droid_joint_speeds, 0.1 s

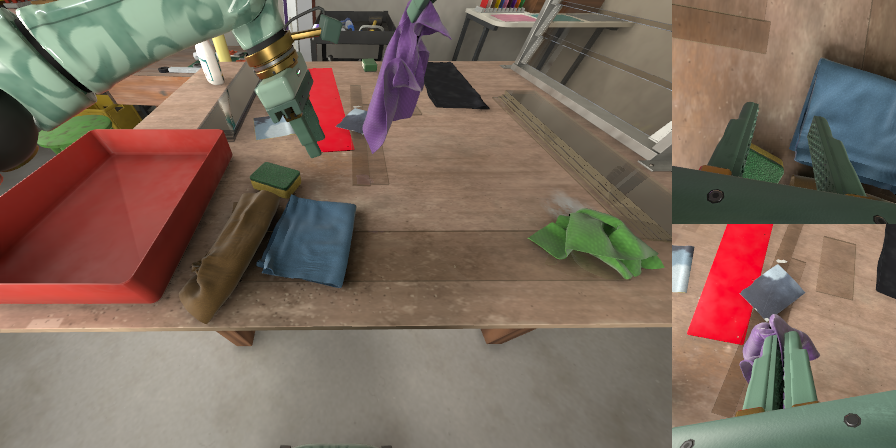R joints 139 28 -87 82 103 -91 53, 730 -123 291, 74 10 -67, 39 -87 30, 4. L joints 123 21 -84 73 142 -102 -8, 638 37 127, -1 -37 -93, -100 9 -2, 41. Torso joints 105. Base. Head 0 50. Camera 263 0 346, 64 0 -77, 0 -100 0

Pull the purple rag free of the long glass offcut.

[0.00, 0.00, 0.00, 0.00, 0.00, 0.00, 0.00, 0.95, 0.00, 0.00, 0.00, 0.00, 0.00, 0.00, 0.00, 0.63, 0.000, 0.000, 0.000, 0.00, 0.00, 0.00]
